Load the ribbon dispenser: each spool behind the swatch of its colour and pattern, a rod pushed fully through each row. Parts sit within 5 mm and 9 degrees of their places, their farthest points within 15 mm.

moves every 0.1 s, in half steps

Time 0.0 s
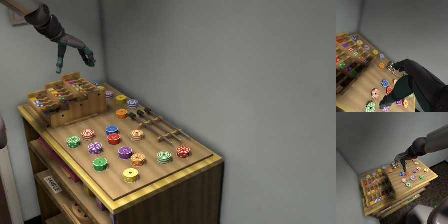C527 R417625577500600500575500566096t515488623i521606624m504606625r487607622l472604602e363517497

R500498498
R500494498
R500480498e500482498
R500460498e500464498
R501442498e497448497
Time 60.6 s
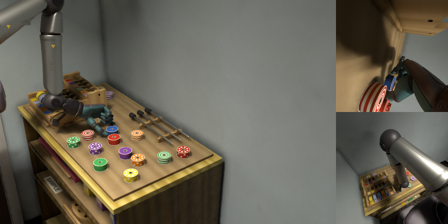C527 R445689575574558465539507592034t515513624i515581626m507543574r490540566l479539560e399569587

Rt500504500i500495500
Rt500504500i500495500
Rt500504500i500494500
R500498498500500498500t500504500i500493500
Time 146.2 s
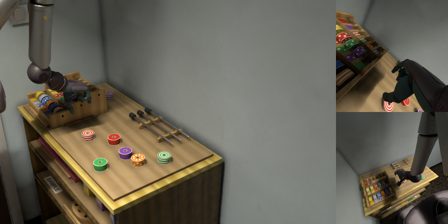C527 R419667579516598510568482571043t515507625i515586626m507544574r490540566l478539559e409535549

R547528379456508474500
R547530379456508474500e515530527
R546530377455506476500
R546530377455506476500
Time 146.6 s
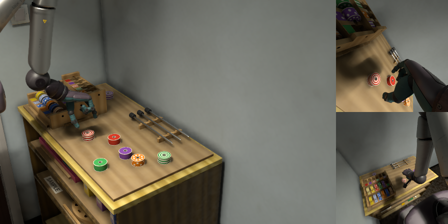C527 R427672559530594485569490572043t515507625i515586626m507544574r490540566l478539559e410539554

R547532379454506474500
R545532382454506474500
R544532384454506474500
R543532389454508474500
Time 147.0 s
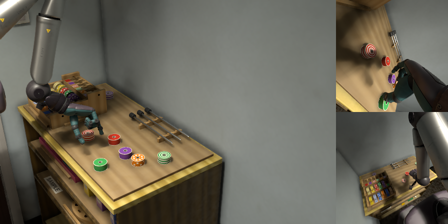C527 R435676539541583462570498571043t515507625i515586626m507544574r490540566l478539559e415550559

R540532395457508476500
R534530411459506477500
R524526432464504480500
R514520455471504482500
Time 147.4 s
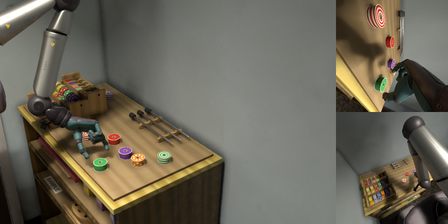C527 R441680525548568445572504569043t515507625i515586626m507544574r490540566l478539559e418564565

R504516476478504487500
R500510490485502491500e499534515
R499506496e499518506
R500502500
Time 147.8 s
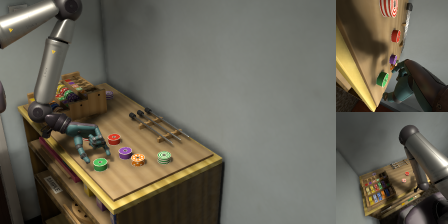C527 R442682521552558437574507567043t515507625i515586626m507544574r490540566l478539559e418571568

hold
hold
hold
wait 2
R500518498t500504500i500497500
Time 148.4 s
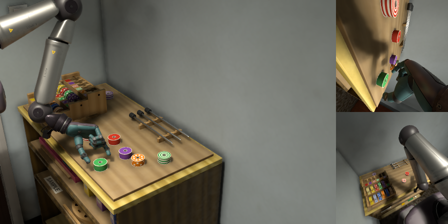C527 R442683521552557436574507567043t515507625i515586626m507544574r490540566l478539559e418571568

R501536498
R501542498t500504500i500497500
R500534498t500504500i500496500
hold
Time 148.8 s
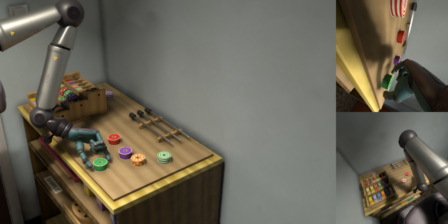C527 R443688521552557436574507567036t515512625i515582626m507544574r490540566l478539559e420577569

R498510499t500503500i500496500
Rt500503500i500495500
Rt500503500i500495500
Rt500504500i500494500
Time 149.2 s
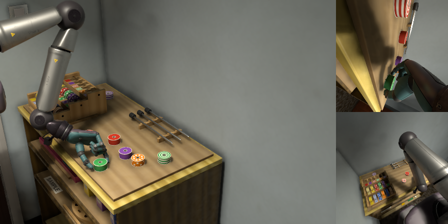C527 R442689521552557436574507567031t515515625i515577626m507544574r490540566l478539559e420578569

Rt500504500i500494500
Rt500499500i500496500
R500496498t500504499i500495499
R500486498t500507499i500494498m500500497r500500497l501500498
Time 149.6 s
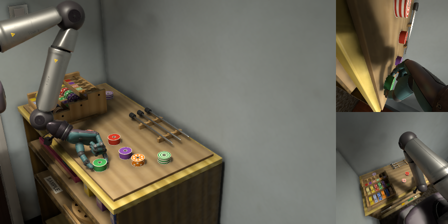C527 R442689521552557436574507567028t515515625i515573626m507544574r490540566l478539559e420578569

R500472498502500500500
R498462500507498504500t501508499i501493499m500500497r500500497l501500497
R497458505514498507500m500500497r500500497
R491460521521496511500m500500497l500500498
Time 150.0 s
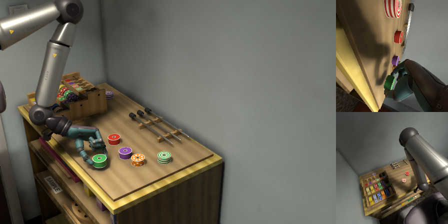C527 R442685521552559438574507567026t515517624i515573625m507544571r490540563l479539556e419572568

R482464544526496514500
R472462571533494519500t500507500m500500497r500501498l500501498
R463460593538494521500
R456456608541492525500e467392465
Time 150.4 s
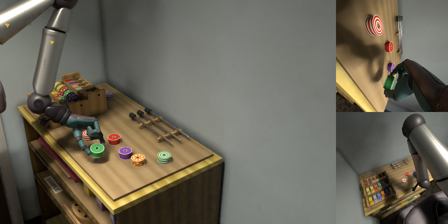C527 R439679531547574451571501570026t515517625i515573625m507544566r490541560l479540554e417558564

R454456616543492524500t500507499r500501499e464396462
R453454621543492524500
R454456623545492524500
R452456623546492526500
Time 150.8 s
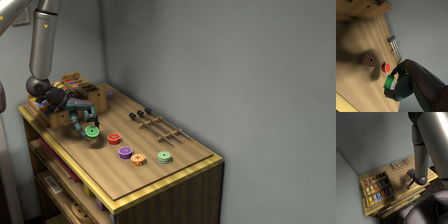C527 R431673551538588472568494573026t515517625i515573625m507544566r490541559l479540554e410543558

R452456623544492526500
R452456623544492526500
R452458623543492524500
R452460623545492524500
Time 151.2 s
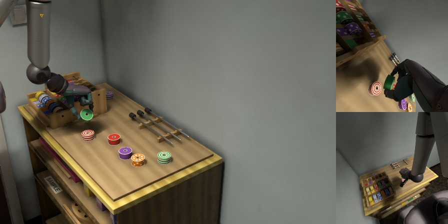C527 R424667569527596493567487573026t515517625i515573625m507544566r490541559l479540554e405533553

R454462623545492524500
R455464620545492524500
R456468614543492524500
R461474602541492523500
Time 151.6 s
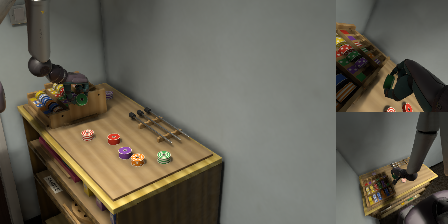C527 R415661592512597520566477572026t515517625i515573625m507544566r490541559l479540554e405531550

R467480591536492522500
R473488573531494519500
R479498557527496516500
R486518534524496513500
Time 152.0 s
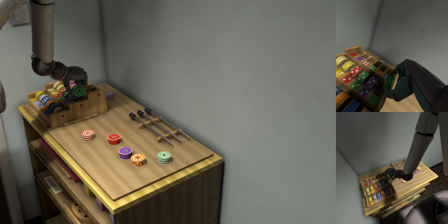C527 R410659606501593537566472569026t515517625i515573625m507544566r490541559l479540554e410535548

R492536516521496509500e562572491
R497542503514498507500e558572492
R497538497509498504500e542558496
R499524496
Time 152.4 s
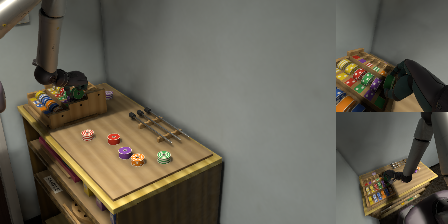C527 R409664609496589545567469568026t515517625i515573625m507544566r490541559l479540554e418545547

R500512498
hold
hold
hold
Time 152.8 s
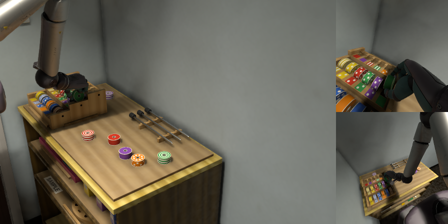C527 R409666609495589546567468568026t515517625i515573625m507544566r490541559l479540554e419548548

R498508500
R496514501498500499500
R495516503
R493512506
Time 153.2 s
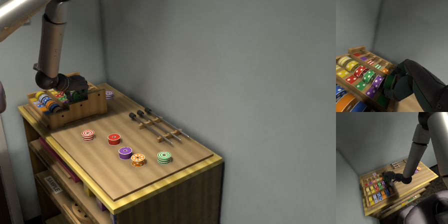C527 R409668609496589545566469568026t515517625i515573625m507544566r490541559l479540554e420549549

R497512503505500503500
R501512496513500509500
R507512488523502517500
R510508483530500521500
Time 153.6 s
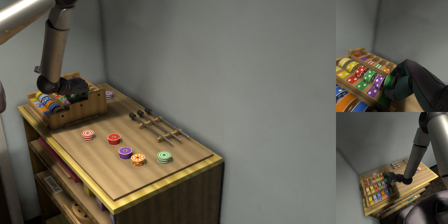C527 R409670609493586550568468566026t514517624i515573626m507544566r490541559l479540554e423554547

R509504485525500519500
hold
hold
hold
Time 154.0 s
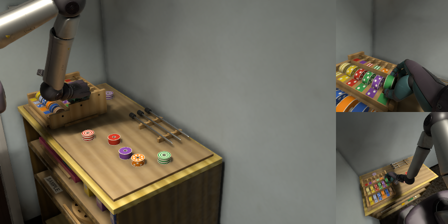C527 R410670608486580559570466563026t515517624i515573626m507544566r490541559l479540554e428559540

hold
hold
hold
Rt501504500i500496500
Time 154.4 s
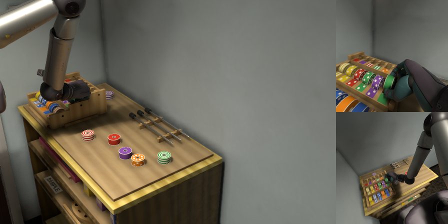C527 R410670608486580559570466563026t515517624i515573626m507544566r490541559l479540554e428559540

R500498498t500499500i500499500
Rt500498500i500502500
R500496498t500496500i500504500
R498494499t500490500i500512500m500500502r500500502l500500501
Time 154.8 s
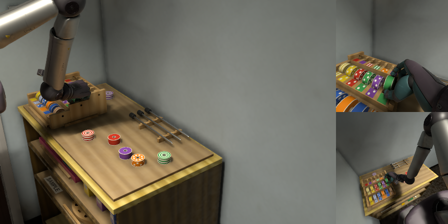C527 R410670608486580559570466563031t515514625i515577626m507544566r490541559l479540554e428559540

R498492499i500511500m500500505r500498503l500498503
R498480500498500499500t501495500m500500506r500498503l501498503
R498468500495500495500m500500505r500499503l501499503
R497458503485502491500
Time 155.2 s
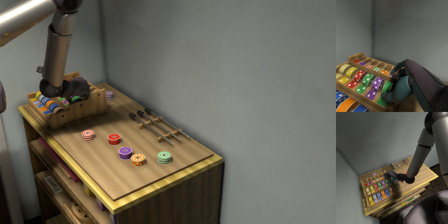C527 R410667608487581557570467563043t515507625i515586626m507544573r490540563l479539557e426556540

R496454501476502485500m499500502r500500502l500500502
R501460496468504479500r500500502
R509470485463504476500m500500501
R523486470459504475500r500501501l500501501
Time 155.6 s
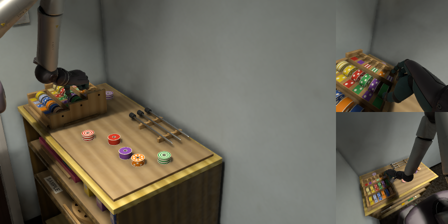C527 R411661607497590543568470567043t516507625i515586626m506544574r490540565l479539559e417542545

R537498456458504473500
R547512441456504472500
R554520433456504472500
R560528426456504472500
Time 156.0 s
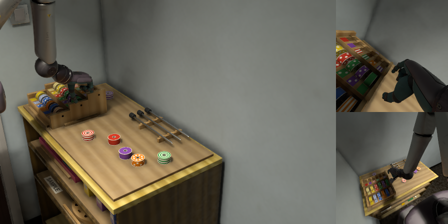C527 R418663599510597523566476572043t516507625i515586626m506544574r490540566l479539559e407534551

R565532422456506472500
R568538417454506472500
R570540415454506472500
R570542415454504472500
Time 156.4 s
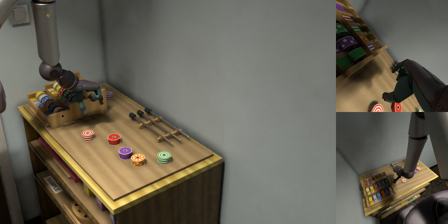C527 R431670583527596496565485575043t516507625i515586626m506544574r490540566l479539559e404535558

R568542415456504472500
R566542418456504472500
R561542423456504472500e499560564
R557540430455504470500e494568569
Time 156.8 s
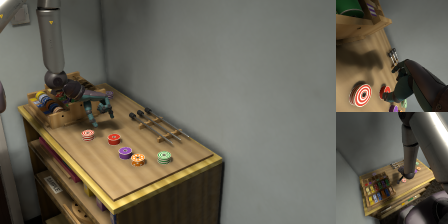C527 R442677570541587473565494576043t516507625i515586626m506544574r490540566l479539559e404543567

R551536438455504470500
R539532451456504472500
R528528464456504474500
R514522480461504477500
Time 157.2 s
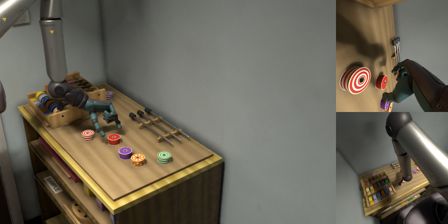C527 R448681562552571452566502575043t516507625i515586626m506544574r490540566l479539559e401554579

R504514493468504479500
R499508496475504483500
R497506497481502488500
R500504498
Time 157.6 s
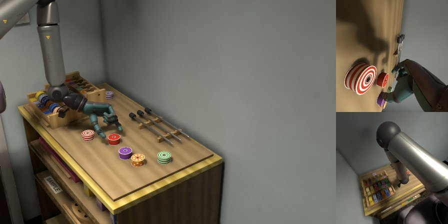C527 R449683561557559442568507573043t516507625i515586626m506544574r490540566l479539559e395562588

R500502500495500495500
hold
hold
hold
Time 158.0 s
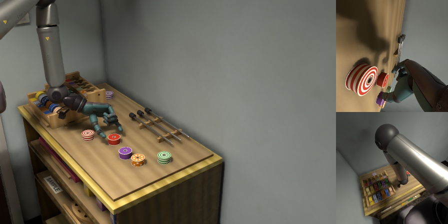C527 R449683561558557441568507573043t516507625i515586626m506544574r490540566l479539559e394563589

R501518498t500503500i500497500
R501534498
R501540498t500503500i500497500
R500534498t499503500i499496500
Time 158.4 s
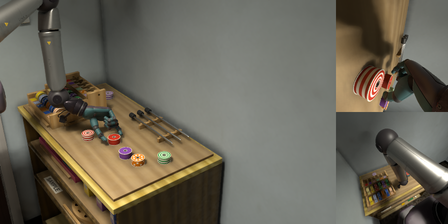C527 R449687561558557441568507573039t516510625i515583626m506544574r490540566l479539559e395567590

Rt499503500
Rt500503500i500496500
Rt500503500i500495500
Rt500503500i500494500
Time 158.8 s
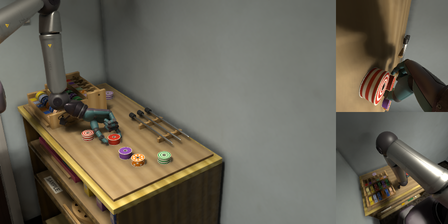C527 R449689561558557441568507573033t515513625i515578626m506544574r490540566l479539559e395570590

R500500498t500504500i500494500
Rt500504500i500493500
Rt500504500i500493500
R500498498t500502499i500496499
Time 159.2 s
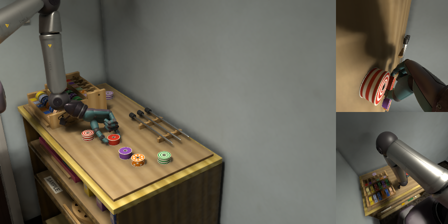C527 R449689561558557442568507573028t515515625i515572626m506544574r490540566l479539559e395570590

R500486498t500507499i501493498m500500497r500500498l500500498
R500470498r500500497
R500444498t501509499i501493499m500500497l501500497
R500424498m500500497r500500497
